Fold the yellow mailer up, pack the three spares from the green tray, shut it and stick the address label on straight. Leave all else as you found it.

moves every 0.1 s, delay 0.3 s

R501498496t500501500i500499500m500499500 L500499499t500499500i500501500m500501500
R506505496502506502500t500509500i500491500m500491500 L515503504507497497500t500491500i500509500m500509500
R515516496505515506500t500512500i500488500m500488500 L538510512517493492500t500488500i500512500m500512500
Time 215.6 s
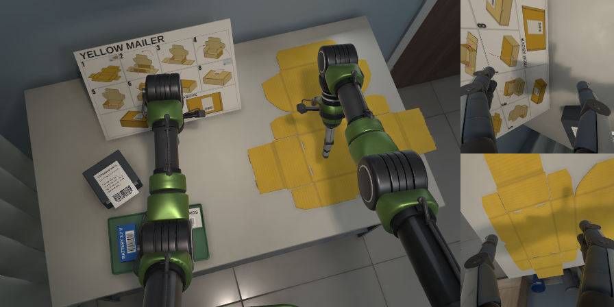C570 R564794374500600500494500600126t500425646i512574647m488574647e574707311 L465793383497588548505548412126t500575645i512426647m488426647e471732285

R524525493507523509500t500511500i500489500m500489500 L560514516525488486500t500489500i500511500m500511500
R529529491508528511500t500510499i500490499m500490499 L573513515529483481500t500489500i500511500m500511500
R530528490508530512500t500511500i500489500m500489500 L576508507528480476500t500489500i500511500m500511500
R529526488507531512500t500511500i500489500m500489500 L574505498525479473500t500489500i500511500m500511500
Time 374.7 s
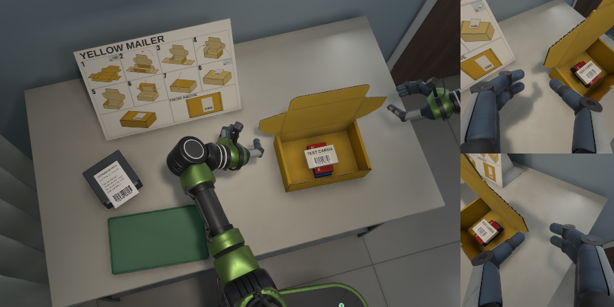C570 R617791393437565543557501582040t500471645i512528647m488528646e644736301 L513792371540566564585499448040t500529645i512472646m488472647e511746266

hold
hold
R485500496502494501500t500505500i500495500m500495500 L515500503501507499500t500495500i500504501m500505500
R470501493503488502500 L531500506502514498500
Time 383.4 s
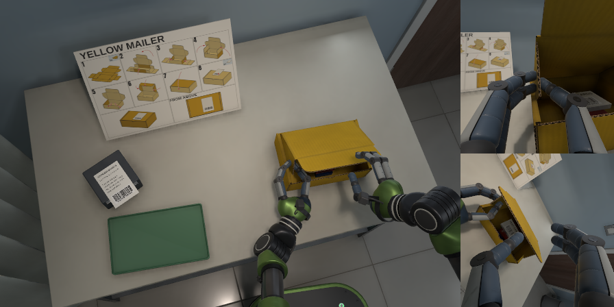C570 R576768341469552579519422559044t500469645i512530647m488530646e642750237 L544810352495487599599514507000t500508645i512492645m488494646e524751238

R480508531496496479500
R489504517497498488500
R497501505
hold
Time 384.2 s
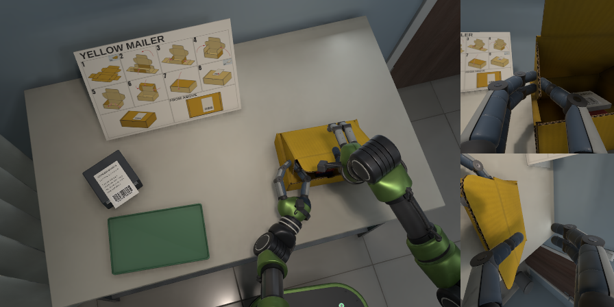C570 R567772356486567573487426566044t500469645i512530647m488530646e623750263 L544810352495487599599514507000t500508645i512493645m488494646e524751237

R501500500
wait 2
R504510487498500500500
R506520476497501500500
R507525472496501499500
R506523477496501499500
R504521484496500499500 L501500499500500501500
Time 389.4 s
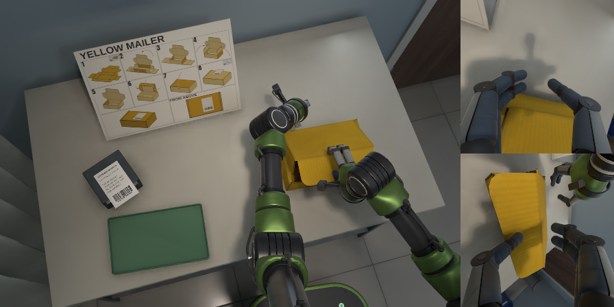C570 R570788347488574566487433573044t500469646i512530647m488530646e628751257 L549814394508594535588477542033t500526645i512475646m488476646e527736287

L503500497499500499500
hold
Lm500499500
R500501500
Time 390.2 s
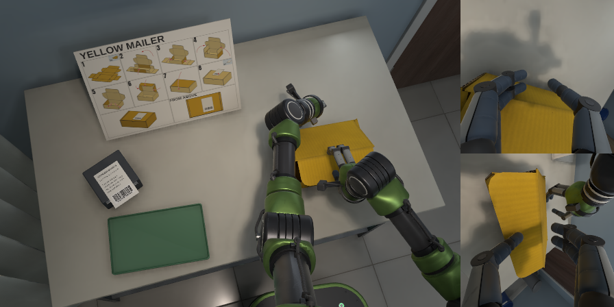C570 R570788347488574566486433573044t500468646i512530647m488530646e628751257 L558817392512596526586477546033t500526645i512475646m488475646e529735289

R497523512
R497523514
R497521515499500500500
R497519513499500500500t500501500
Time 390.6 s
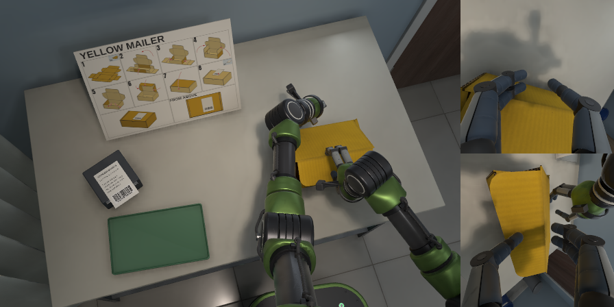C570 R569794348488576564485435575045t500468646i512530647m488530646e626751259 L558817392512596526586477546034t500526645i512475646m488475647e529735289

R498517509498500500500
R499516505498500500500
R500512502t500501500
hold
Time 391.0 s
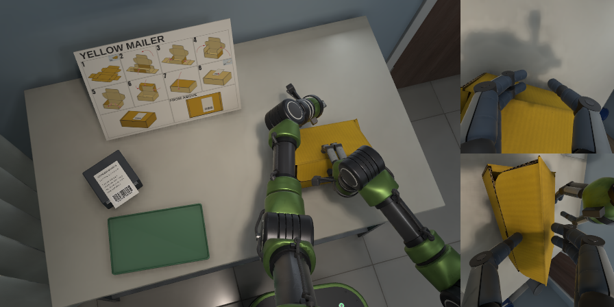C570 R568800353488577562485437576045t500468645i512530647m488530646e624750263 L558817392512596526586477546034t500526645i512475646m488475647e529735289

Rt500502500 Lm500500499
hold
hold
R500505499499500500500
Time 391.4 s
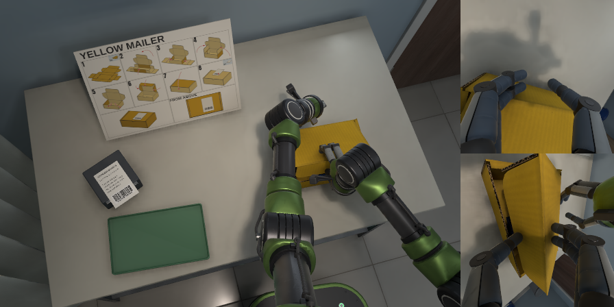C570 R568804353488579561485438577045t500468645i512530647m488530646e624750263 L558817392512596526586477546033t500526645i512475646m488475647e529735289

R500509499498500500500
R500511498497500499500i500499500
R501509497495500499500t500502501
R501507497493500498500
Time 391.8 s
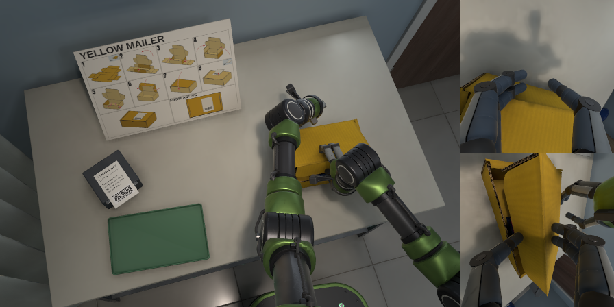C570 R568805353488579560485439578044t500469645i512531647m488530646e623750264 L558817392512596526586477546033t500526645i512475646m488476646e529735289

R501505497490500498500 Lm500498501
R502502492489500497500
R503502487488500497500 L499495499
R503506485492500498500t500505499i500497500 L490474499501502503500
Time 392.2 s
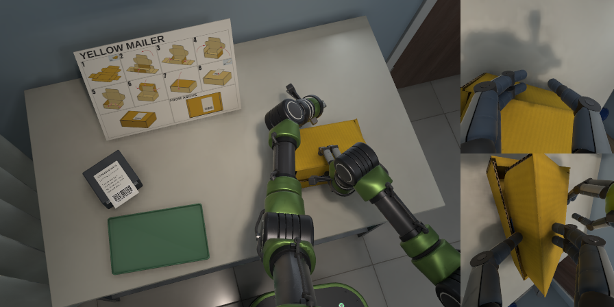C570 R569808352489582556484443581047t500467646i512531647m488531646e622749266 L558817392512596526586477546033t500526645i512475646m488476646e529735289

R503514486496500499500i500496499m500497500 L478450498501504506500
R503519489502500500500t500500499i500495499m500496500 L462439488502509513500m500501500
R502521491506500501500t500498500 L448445474502513519500
R502521493508500502500m500496500 L436461461502516524500
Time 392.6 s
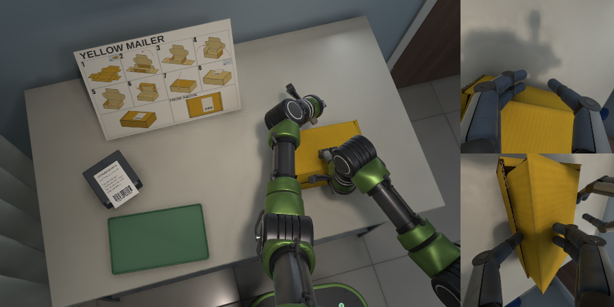C570 R569809349491588547483452586044t500471646i512532647m488532647e621749267 L556814392511596526587478545034t500526645i512475646m488474647e528737286

R501522496508500502500t500492502 L431475453501518527500
R501518498507500502500 L428485449501518528500
R500512499506500501500 L427488447501519528500
R501508498t500500499 L428491445502519527500t500500501
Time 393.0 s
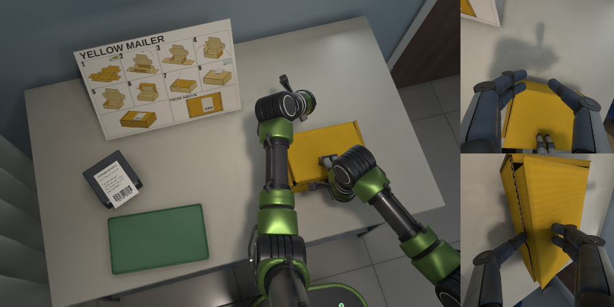C570 R570815347490585552484448584042t500471645i512530646m488530647e624750263 L540797384496596529595494531034t500526645i512475646m488475647e524743275

Rt500501500 L428492443502519527500
L429497443502519528500
R501500499i500499500 L429500442501519528500
R501493497 L430505442501518528500
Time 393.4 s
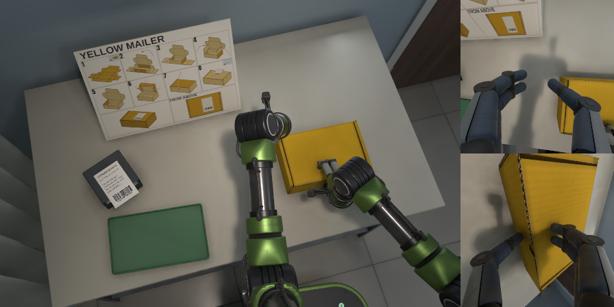C570 R569819347489582557484442580043t500469645i512529646m488529647e625750261 L516793369475590535597522512034t500526645i512475646m488475647e521748259

R501483496 L430508442502518528500
R501468495m500499499 L430510441502518528500
R501458496499501501500i500501500m500501500 L431511441502519528500
R500459502494508505500m500502500 L431511440502519528500
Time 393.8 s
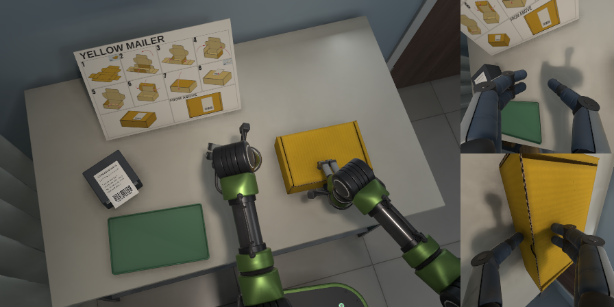C570 R570818346489582557484442580042t500469646i512529646m488529647e625750261 L492793352458579545587550494034t500526646i512475646m488475647e522751242

R499466510488516510500 L430512441502519528500
R499475519484522514500 L430515443502519528500
R499482524482525516500 L430521448502519528500
R501488526481525516500 L436537466502518528500
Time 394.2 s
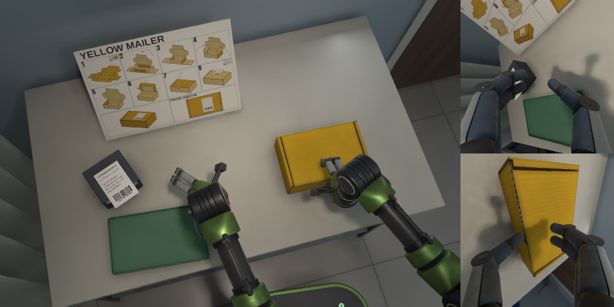C570 R570806346489583555489444582042t500469646i512529646m488529647e625750262 L469796334447563557566573481033t500526646i512475646m488475647e529751228

R502492528481525516500 L446549484502517527500
R503495528481525516500 L464543496501512520500
R504497528481526516500
R504498528482526517500
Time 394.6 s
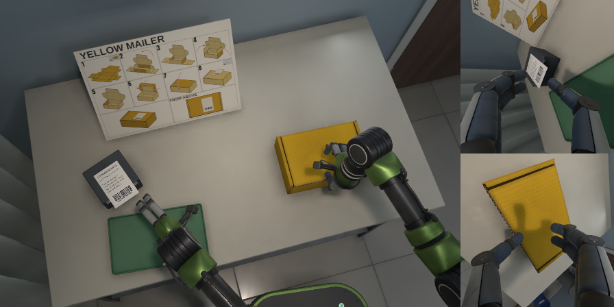C570 R569801353487590541521462590043t500469646i512529646m488530647e622748272 L447803321445544571536589473033t500526646i512475646m488475647e533751228

R505498528482526517500 L499503499
R506498529482526517500 L501501499500500501500
R506498529481526516500 L501500499
R505499529481525516500
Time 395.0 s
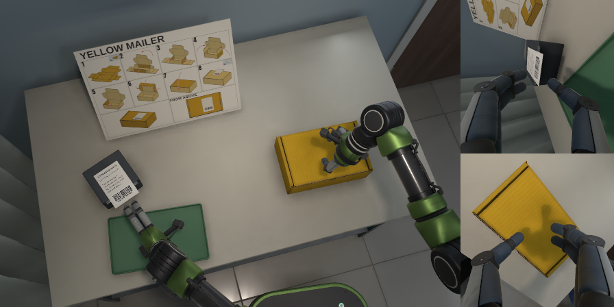C570 R570800362480594527551487585043t500469646i512529646m488530647e622745282 L440812321446536576522593471033t500526646i512475646m488475647e530751231

R504499529482525516500
R505499528482526517500
R505499528482526517500
R505499528482526517500
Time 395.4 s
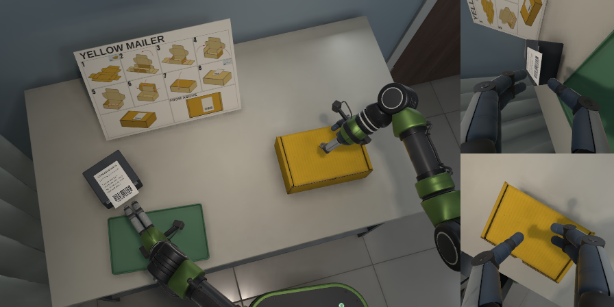C570 R571800371468594514573514567043t500469646i512529646m488530647e623741293 L440812321446536576521593471033t500526646i512475646m488475647e530751231

R505499526483524515500
R504499519487518511500
hold
hold
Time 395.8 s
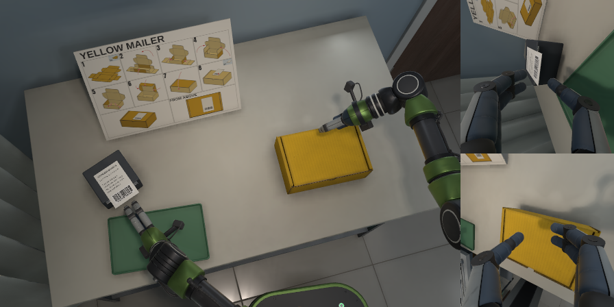C570 R573800380454588507583540539043t500469646i512529646m488530647e626736301 L440812321446536576521593471033t500526646i512475646m488475647e530751231

hold
hold
hold
hold
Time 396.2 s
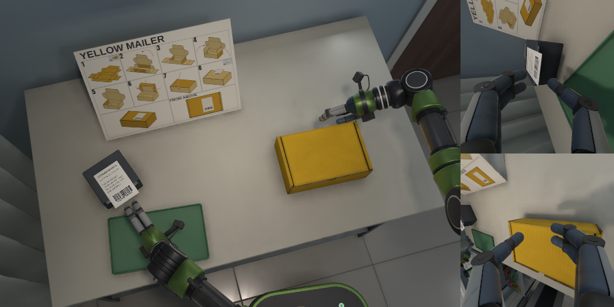C570 R573800384448585505583549525043t500469646i512529646m488530647e627735304 L440812321445536576521593471033t500526646i512475646m488475647e530751231

L501499500
hold
L501499500
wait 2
Rt500509500i500492500m500492500 L492509511502500502500t500494500i500505500m500506500
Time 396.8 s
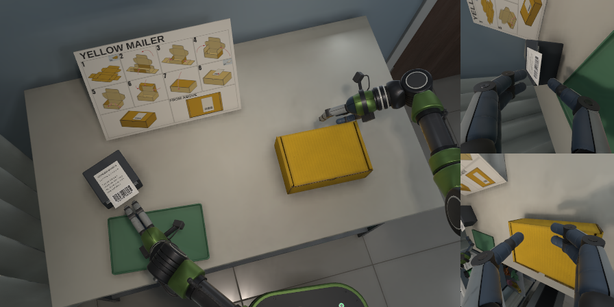C570 R573800384448585505583549525043t500469646i512529646m488530647e627735303 L440812321446536576521593471033t500526646i512475646m488475647e530751231

R500499498t500512500i500489500m500488500 L483517523504500503500
R500500497500499500500t500512500i500488500m500488500 L477519531504500503500t500494500m500506500
Rt500502500i500499500m500498500 L477514530t500494500i500505500m500506500
R500500497t500506498i500495499m500495499 L484507521t500494500i500505500m500506500
R500499497500499500500t500502500i500499500m500499500 Lt500494499m500506499
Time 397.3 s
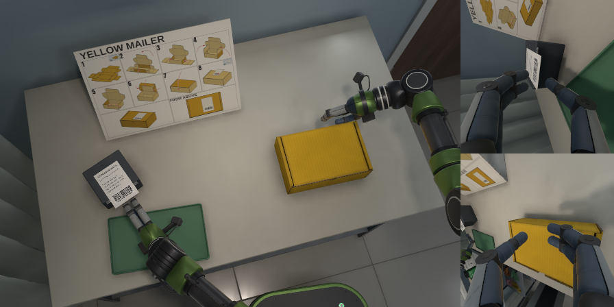C570 R573800384448585505583549525024t500479646i512521646m488520647e627735303 L436816327445532577519595474023t500520646i512480646m488480647e525751235

R501499496t500507498i500495499m500494499 Lt500494499i500505500m500506499
R501498496t500509497i500493498m500492498 Lt500494500i500505500m500506500
R501499497500499500500t500501500i500499500m500499500 Li500505500
Rt500502499i500498499m500497499 Lt500496500i500505500m500504500
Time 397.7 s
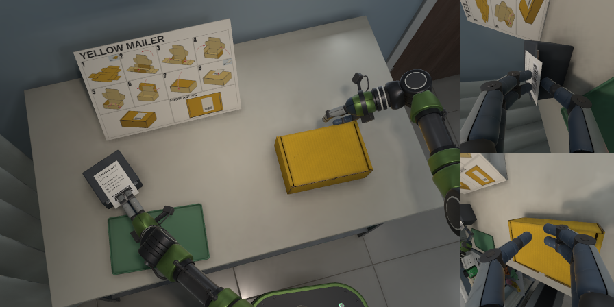C570 R573800383448585505583549526017t500484645i512518646m488517646e627735303 L432818332445531577519595475011t500514645i512484646m488487646e520751240

Rt500494502i500502501m500503501 L500500500t500495500i500505500m500505500
R500499499i500501501 L500499500i500505500m500505500
Rt500496502 L500496500t500499500i500505500m500501500
L499491500499500500500t500497499i500501500m500503499
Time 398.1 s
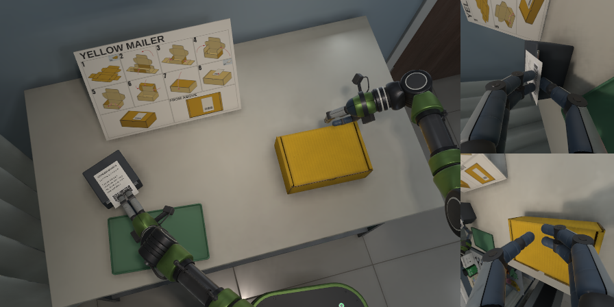C570 R573800383448585504583549527010t500487644i512515645m488513646e627735303 L432818332445531577519595475001t500508646i512490647m488491647e520751240

L498484502496500498500t500492496i500504498m500506497
L497479503492500495500t500487493i500507496m500509495
L496473505490500492500t500487493i500509495m500511495
L495470506489500491500
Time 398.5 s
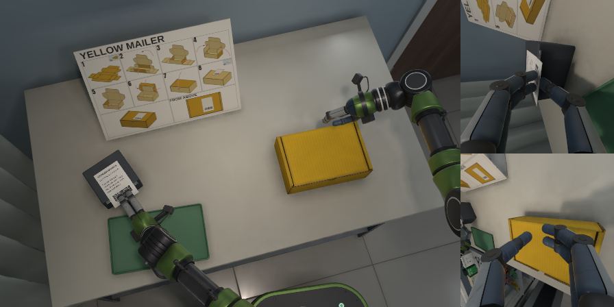C570 R573800383448585504583549527016t500483646i512516646m488515646e627735303 L432816333445532577519595474000t500507646i512492647m488493647e520751240

L495468507490500492500
L497466505492500494500t500489495i500509496
L508460496496501497500
L522456487499503499500
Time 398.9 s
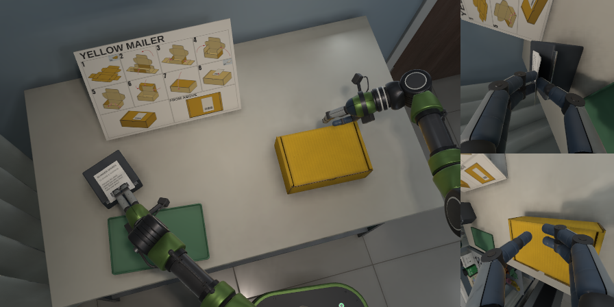C570 R573800383448585504583549527016t500483646i512516646m488516646e627735303 L431808335448545572527589463000t500505645i512493646m488493646e517751242

L541461486502505501500
L555470492503506501500
L565483500504506502500
L569492507504506502500
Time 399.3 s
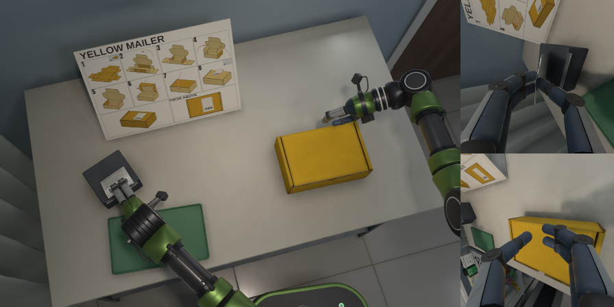C570 R573800383448585504583549527016t500483646i512516646m488516646e627735303 L435795332451549572528587460000t500506645i512493646m488493646e520751239

L570499510504506502500
L570501511503506501500
L570501511503506501500
L570501510503506501500
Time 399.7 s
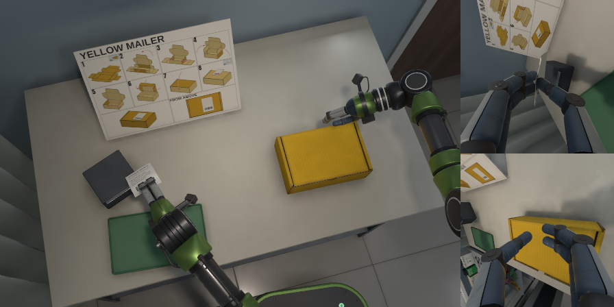C570 R573800383448585504583549527016t500483646i512516646m488516646e627735303 L457791333454546576524589461000t500506645i512493646m488493646e530751228

L570501510504506501500
L570501510504506501500
L570501511504506501500
L570501511503506501500
